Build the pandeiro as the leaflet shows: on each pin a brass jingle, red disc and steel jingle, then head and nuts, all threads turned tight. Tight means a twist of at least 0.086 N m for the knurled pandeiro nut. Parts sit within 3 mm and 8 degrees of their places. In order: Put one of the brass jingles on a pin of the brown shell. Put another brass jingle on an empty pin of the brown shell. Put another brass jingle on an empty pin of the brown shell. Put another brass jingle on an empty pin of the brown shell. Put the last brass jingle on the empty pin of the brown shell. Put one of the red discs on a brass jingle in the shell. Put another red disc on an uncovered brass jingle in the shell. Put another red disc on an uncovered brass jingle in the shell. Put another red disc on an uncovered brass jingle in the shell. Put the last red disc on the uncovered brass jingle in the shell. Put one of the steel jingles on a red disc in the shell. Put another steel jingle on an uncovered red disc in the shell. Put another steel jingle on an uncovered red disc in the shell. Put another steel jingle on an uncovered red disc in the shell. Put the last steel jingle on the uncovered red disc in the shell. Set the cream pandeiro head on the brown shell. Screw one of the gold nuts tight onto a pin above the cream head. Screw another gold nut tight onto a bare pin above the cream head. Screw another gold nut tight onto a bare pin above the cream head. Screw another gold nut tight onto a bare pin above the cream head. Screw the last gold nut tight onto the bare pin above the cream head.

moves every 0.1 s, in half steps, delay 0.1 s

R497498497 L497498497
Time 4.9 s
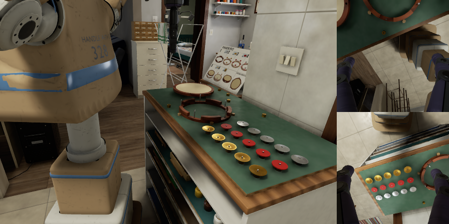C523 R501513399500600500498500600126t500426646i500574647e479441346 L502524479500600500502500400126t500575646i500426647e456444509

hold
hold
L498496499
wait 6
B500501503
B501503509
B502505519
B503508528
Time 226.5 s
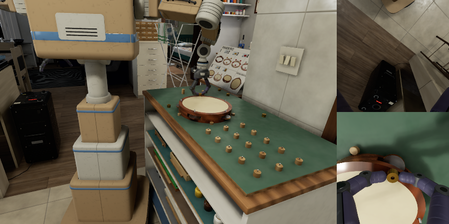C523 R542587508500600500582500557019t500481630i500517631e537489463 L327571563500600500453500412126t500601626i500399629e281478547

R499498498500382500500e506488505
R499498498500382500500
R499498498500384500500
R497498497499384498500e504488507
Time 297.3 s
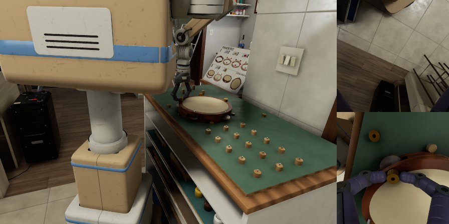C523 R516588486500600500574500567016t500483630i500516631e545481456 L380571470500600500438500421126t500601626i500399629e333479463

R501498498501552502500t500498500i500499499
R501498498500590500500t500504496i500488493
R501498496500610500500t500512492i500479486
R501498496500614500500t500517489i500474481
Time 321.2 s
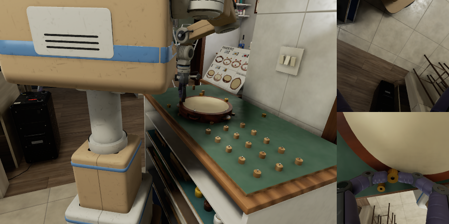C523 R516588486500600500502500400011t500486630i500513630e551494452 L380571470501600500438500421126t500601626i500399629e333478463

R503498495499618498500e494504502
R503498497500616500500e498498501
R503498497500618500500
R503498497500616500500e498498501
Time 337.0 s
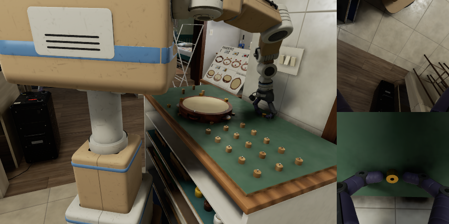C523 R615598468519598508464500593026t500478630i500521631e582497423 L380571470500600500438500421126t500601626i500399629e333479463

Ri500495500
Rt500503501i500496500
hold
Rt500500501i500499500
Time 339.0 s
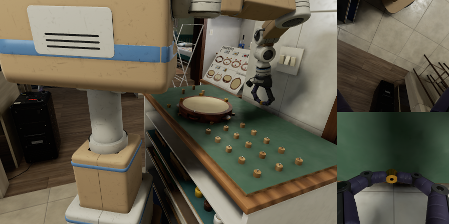C523 R604580465520598508461500592011t500484629i500512631e588485412 L380571470500600500438500421126t500601626i500399629e333478463

R432492481485444498500
R445498485479418498500
R461498489475402499500e492488523
R466498491473394502500e493484525
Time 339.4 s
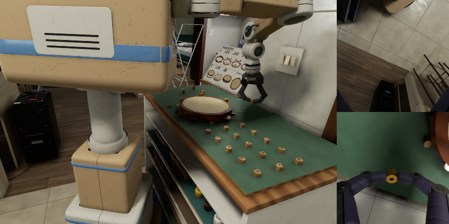C523 R593579462518598505427510567011t500484630i500512631e588484412 L380571470500600500438500421126t500601626i500399629e333478463

R471496492473392502500
R470498490475394501500
R470496490476392503500
R472498490476394505500
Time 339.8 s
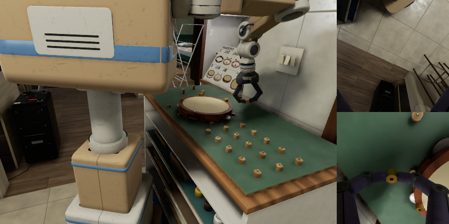C523 R587579461515599500402515487011t500484630i500512631e586481417 L380571470500600500438500421126t500601626i500399629e333478463

R472496491477392507500
R471496492479392508500
R471496492480392510500
R472498490480394510500
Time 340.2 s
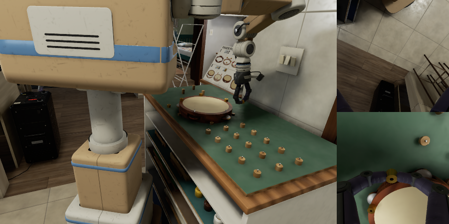C523 R582579459512599495432505427011t500484630i500512631e585480419 L380571470500600500438500421126t500601626i500399629e333478463

R472498490483394511500
R472498490483394513500
R471496492483392513500
R471496492484390515500
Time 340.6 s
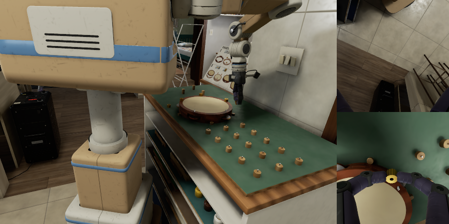C523 R576579458509599490500490400011t500484630i500512631e584479422 L380571470500600500438500421126t500601626i500399629e333478463

R472496490484390517500e489500518
R470498490485392519500
R472498491487394519500
R472498491487392520500
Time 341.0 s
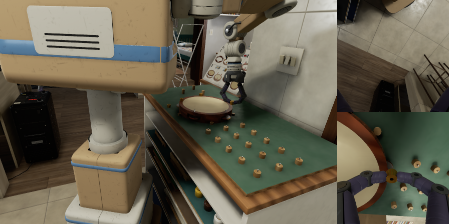C523 R569579456507599485577485437011t500484630i500512631e581478426 L380571470500600500438500421126t500601626i500399629e333478463

R472496491488394522500e488506516
R472498491488398522500
R476498490489414520500
R483496492494440514500
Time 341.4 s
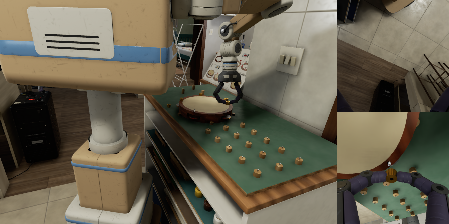C523 R565579455504598481600495496011t500484630i500512631e580479428 L380571470500600500438500421126t500601626i500399629e333479463

R490496495497466509500
hold
hold
hold
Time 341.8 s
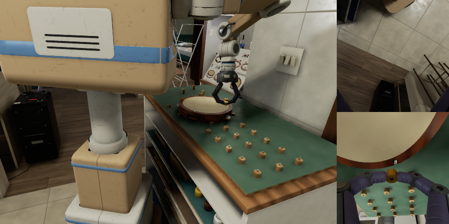C523 R563579454503598479598501518011t500484630i500512631e579478430 L380571470500600500438500421126t500601626i500399629e333479463

R499498498
hold
R501500498
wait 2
R499496498502498499500
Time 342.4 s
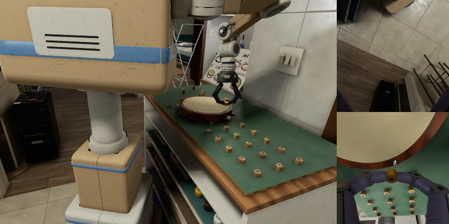C523 R563580454503598479598501517011t500484630i500512631e579478430 L380571470500600500438500421126t500601626i500399629e333479463

hold
R499500498
R504512499
R508522500
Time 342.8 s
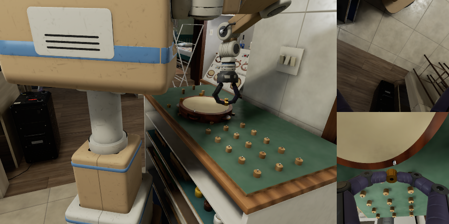C523 R564581454503598480598500518011t500484630i500512631e579479430 L380571470500600500438500421126t500601626i500399629e333479463

R506522500
R502516499
R499508498
R499504496
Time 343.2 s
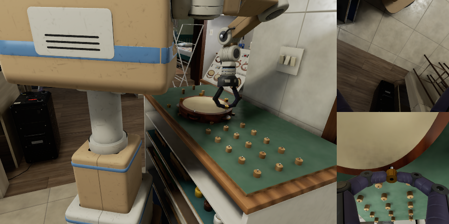C523 R564584455503598480598500518011t500484630i500512631e578481431 L380571470500600500438500421126t500601626i500399629e333479463

R499502496
R499502498
R499504498
R499506498
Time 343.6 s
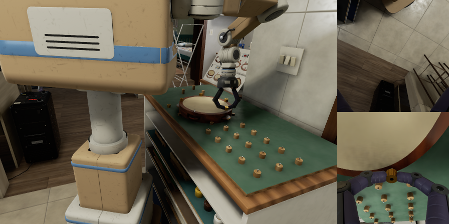C523 R564586455503598480598500518011t500484630i500512631e578482431 L380571470500600500438500421126t500601626i500399629e333479463

R499506498
R499504498
hold
hold
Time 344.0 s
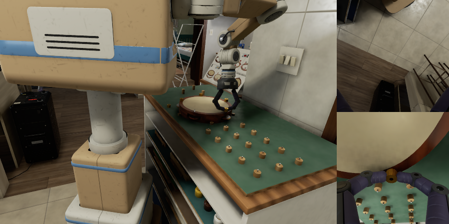C523 R564587455503598480598500518012t500483630i500512631e578483431 L380571470500600500438500421126t500601626i500399629e333479463

Rt500505497i500491495
Rt500502499i500497498
Rt500499500i500501500
Rt500497500i500503500
Rt500495500i500504500
hold
Rt500499500i500504500
Rt500501500
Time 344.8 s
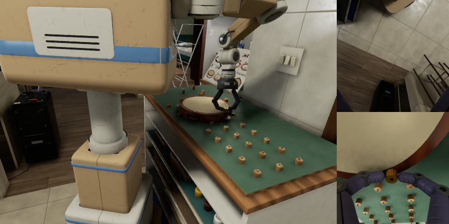C523 R564587455503598480598500518020t500479630i500516631e578483431 L380571470500600500438500421126t500601626i500399629e333479463

Rt500502500
R499498496511500501500
R499500496522500504500
R498500494529500506500e540510438
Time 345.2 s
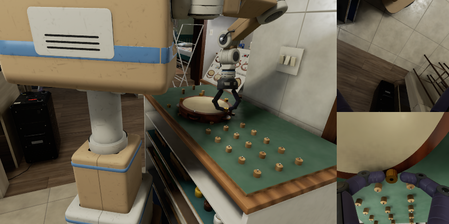C523 R564587455503599484598500518022t500480630i500519631e581483427 L380571470500600500438500421126t500601626i500399629e333479463

R498498494526500505500
R499498496518500503500
hold
hold
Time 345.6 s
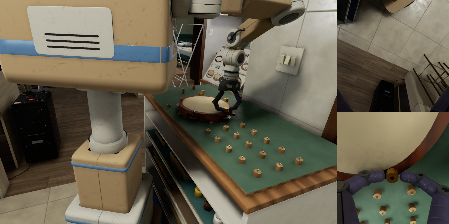C523 R564588454500600499598500518021t500480630i500519631e586484419 L380571470500600500438500421126t500601626i500399629e333478463

hold
R498496499502504499500t500505500i500495500
R499496496502506499500
R499496496502508499500t500504500i500495500
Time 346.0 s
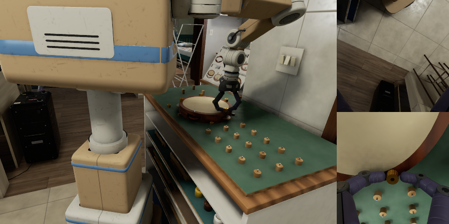C523 R564588455500600500598500518019t500482630i500518631e586484418 L380571470500600500438500421126t500601626i500399629e333479463

R499496498500518500500t500498500i500495500
R499498498500552500500t500505496i500490494
R498498499500588500500t500512492i500480487
R497498497500608500500t500518488i500474480
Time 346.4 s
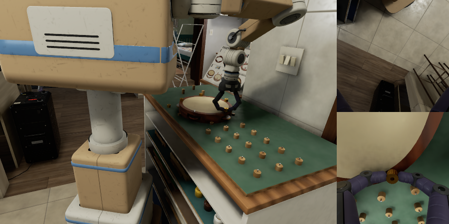C523 R564588455500600500600500492012t500484629i500513630e586485417 L380571470500600500438500421126t500601626i500399629e333478463

R498496499500612500500t500517489i500475481
R499496498500612500500t500518489i500473480
R499496498502612499500
R499496498502612499500e500502500
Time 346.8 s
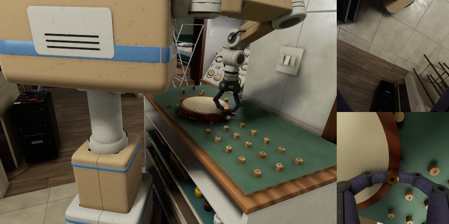C523 R564588455500600500571500430011t500485629i500513630e586487417 L380571470500600500438500421126t500601626i500399629e333478463

R499496498500614500500
R499496498500612500500
R499496498500614500500
R499496498502612499500
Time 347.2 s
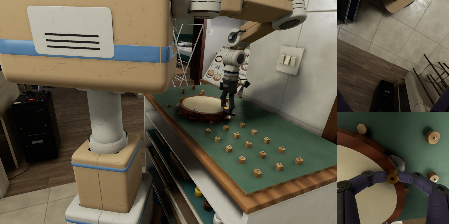C523 R564588455500600500500500400011t500485629i500513631e587488416 L380571470500600500438500421126t500601626i500399629e333478463

R499496498500614500500
R498496499500614500500e499504502
R499496498500614500500
R499496498502612499500
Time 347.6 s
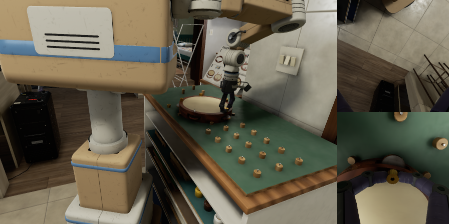C523 R564588455500600500422500437011t500486630i500513631e587490415 L380571470500600500438500421126t500601626i500399629e333478463

R499496498502612499500
R499496496502612499500e500502500
R499496496500614500500
R499496498500614500500
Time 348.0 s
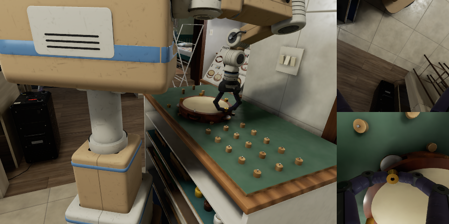C523 R564588455500600500400500501011t500486630i500514631e587491415 L380571470500600500438500421126t500601626i500399629e333478463

R499496498500614500500
R499496498502614499500
R499496498500614500500
R499496498501612502500e499502502
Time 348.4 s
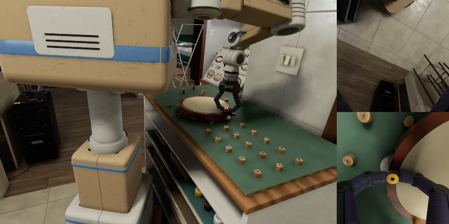C523 R564588455501600500431500573011t500486630i500514631e587492414 L380571470500600500438500421126t500601626i500399629e333478463

R499496498500612500500
R499496496500614500500
R499496496500614500500
R499496498502612499500
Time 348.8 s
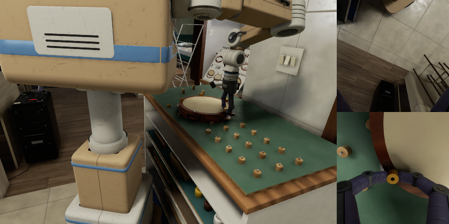C523 R564588455500600500504500600011t500486630i500514631e587493414 L380571470500600500438500421126t500601626i500399629e333478463

R499496498500606500500
R499496498500570500500
hold
hold
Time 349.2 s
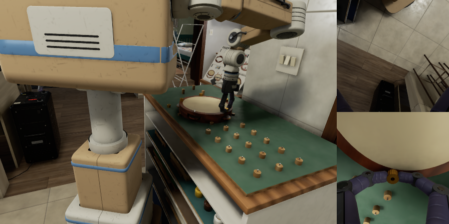C523 R564588455500600500566500575011t500486630i500514631e587494413 L380571470500600500438500421126t500601626i500399629e333478463

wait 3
R499494496
Re499494504
hold
hold
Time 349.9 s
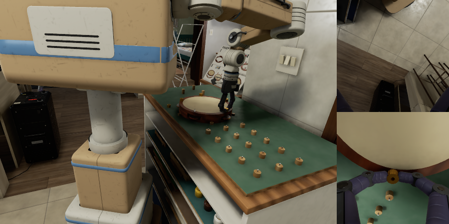C523 R564588455500600500567500574011t500486630i500514631e587494413 L380571470500600500438500421126t500601626i500399629e333478463

Ri500472478
Rt500513492i500477485
R499494496500498500500t500505498i500491496
R499494496500490500500t500499500i500501500
R499496498500452500500t500497500i500503500
R499496498500410500500t500495500i500505500
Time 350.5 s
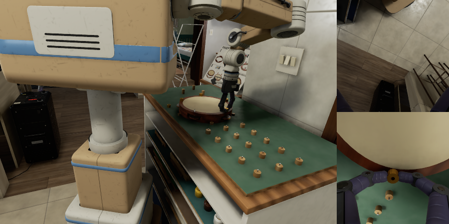C523 R564587455500600500565500576012t500485630i500514632e587494413 L380571470500600500438500421126t500601626i500399629e333478463

R498496499500388500500t500495500i500505499
R498498499500382500500t500497500i500503499e498490509
R498498499500384500500
R500496500500382500500t500501500
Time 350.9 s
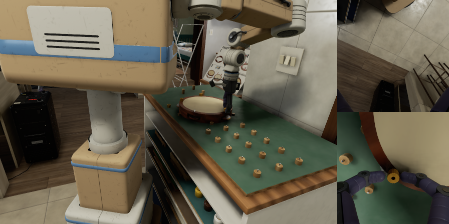C523 R564587455500600500490500600023t500480630i500519631e587492414 L380571470500600500438500421126t500601626i500399629e333479463

R499496498500382500500
R499498498500384500500
R499498496500384500500
R499498498499384498500e497492509
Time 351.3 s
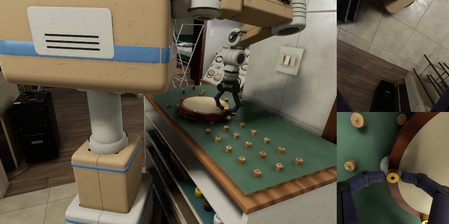C523 R564587455500600500427500568022t500481630i500519631e587492414 L380571470500600500438500421126t500601626i500399629e333479463

R498496499499382498500
R498496499500380500500
R499498498500382500500
R501498498500384500500e498488509
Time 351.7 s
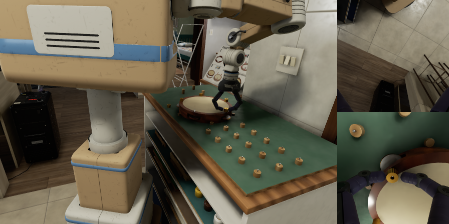C523 R564587455500600500400500492022t500481630i500520631e587490415 L380571470500600500438500421126t500601626i500399629e333478463

R499498498500382500500
R499496498500382500500
R498496499500384500500
R499496498500384500500
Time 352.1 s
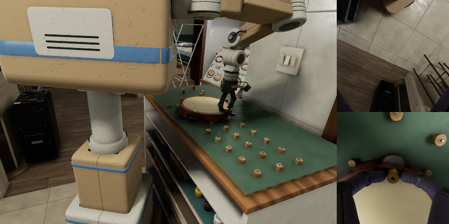C523 R564587455500600500438500421022t500481630i500520631e587489415 L380571470500600500438500421126t500601626i500399629e333479463

R499498496500382500500
R499498496500382500500
R499496498502384499500e495490512
R499496498502384499500
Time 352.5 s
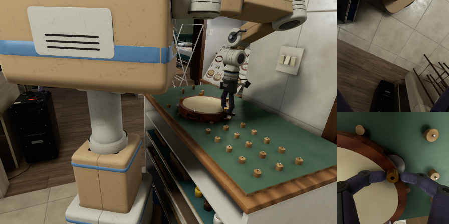C523 R564587455500600500516500401022t500481630i500520631e587488416 L380571470500600500438500421126t500601626i500399629e333479463

R498496499500382500500
R498498499500382500500
R499498498500382500500
R499498498500384500500
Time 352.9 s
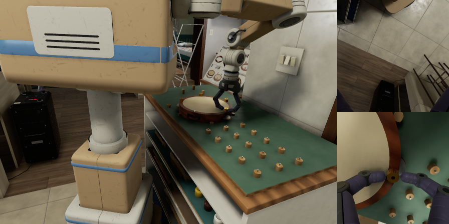C523 R564587455500600500583500445022t500481630i500520631e586486417 L380571470500600500438500421126t500601626i500399629e333478463

R499496498500384500500e495488512
R499496498500392500500
R499496498500426500500
R499498496
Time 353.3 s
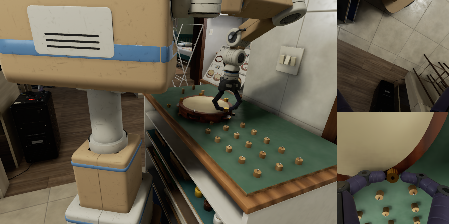C523 R564587455500600500598500522022t500481630i500520631e586484418 L380571470500600500438500421126t500601626i500399629e333478463

hold
hold
hold
R499498498502502499500t500505500i500495500
R499500498502504499500
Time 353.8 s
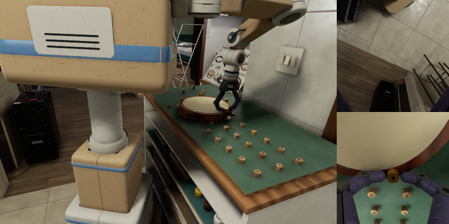C523 R564587455500600500594500534022t500481630i500520631e586484418 L380571470500600500438500421126t500601626i500399629e333478463

R499500498500508500500i500495500
R499498498500520500500t500498500i500495500
R499498498500554500500t500502498i500495497
R499498498500590500500t500510493i500485490
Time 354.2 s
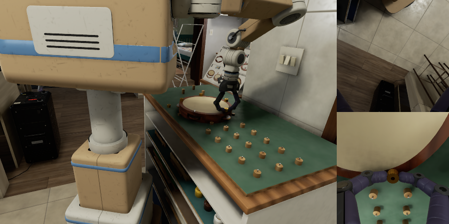C523 R564587455500600500596500527014t500484630i500515631e586484418 L380571470500600500438500421126t500601626i500399629e333478463

R499498496500610500500t500516489i500476482
R499496496500618500500t500516489i500475482
R499496496500616500500t500517490i500474482e500504500
R499496498502616499500
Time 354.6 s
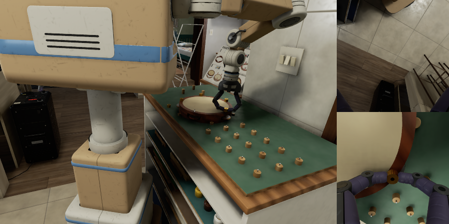C523 R564588455500600500586500449011t500485629i500513630e586486417 L380571470500600500438500421126t500601626i500399629e333478463

R499496498502614499500t500517489
R499496498500618500500
R499496498501616502500
R499496498500616500500e500504500
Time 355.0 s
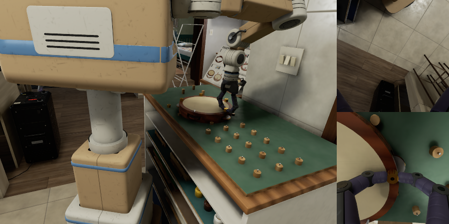C523 R564588455500600500532500405011t500486629i500513630e587488416 L380571470500600500438500421126t500601626i500399629e333478463

R499496498502616499500
R499496498500618500500
R499496498500616500500
R499496498500616500500e499502502
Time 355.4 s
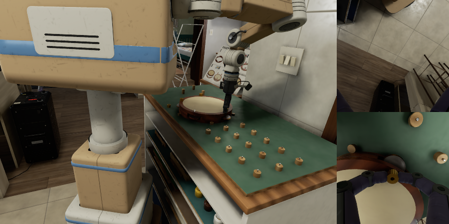C523 R564588455500600500443500418011t500486629i500513630e587490415 L380571470500600500438500421126t500601626i500399629e333478463

R499496498502614499500
R499496498502616499500
R499496498500616500500
R499496498500618500500
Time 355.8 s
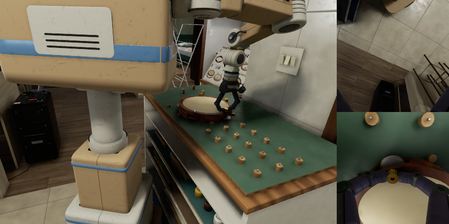C523 R564588455500600500401500485011t500486629i500513630e587491414 L380571470500600500438500421126t500601626i500399629e333478463

R499496498500616500500
R499496498502616499500e499502502
R499496498500618500500
R499496498500618500500
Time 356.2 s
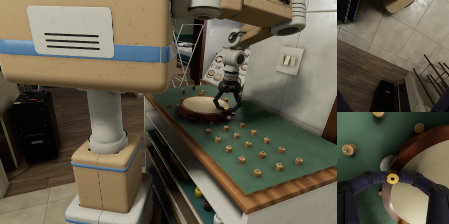C523 R564588455500600500415500553011t500486629i500513630e587492414 L380571470500600500438500421126t500601626i500399629e333478463

R501496498500614500500
R501496498502616499500
R501496498500616500500
R501496498500618500500e499502502
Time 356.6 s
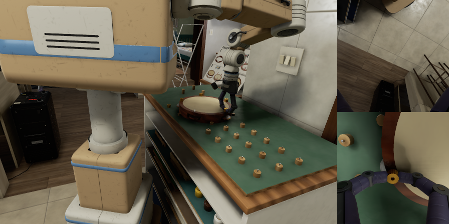C523 R564588455500600500480500598011t500486629i500513630e587493413 L380571470500600500438500421126t500601626i500399629e333478463

R499496498500616500500
R499496496500610500500
R499496496501570502500
hold
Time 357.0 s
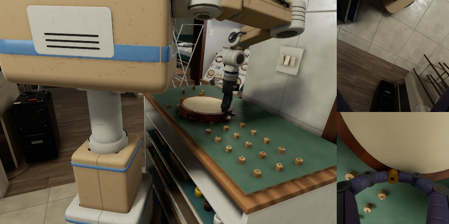C523 R564588455500600500557500582011t500486629i500513630e587494413 L380571470500600500438500421126t500601626i500399629e333478463

R499496496500504500500
hold
Rt500513491i500479486
R499496496500496500500t500505497i500492496
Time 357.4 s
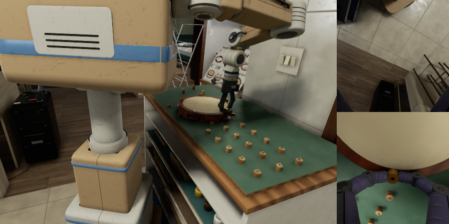C523 R564588455500600500568500574011t500486629i500513630e587494413 L380571470500600500438500421126t500601626i500399629e333478463

R499496496500488500500t500499500i500501500
R499496496500450500500t500497500i500503500
R499496498500410500500t500495500i500504500
R499498498500388500500e498490509
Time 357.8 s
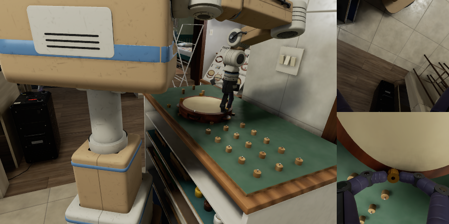C523 R564588454500600500549500587016t500484630i500516631e587494413 L380571470500600500438500421126t500601626i500399629e333478463

R499498498500384500500i500502500
R498496501500384500500
R498496499500382500500
R499498498500382500500
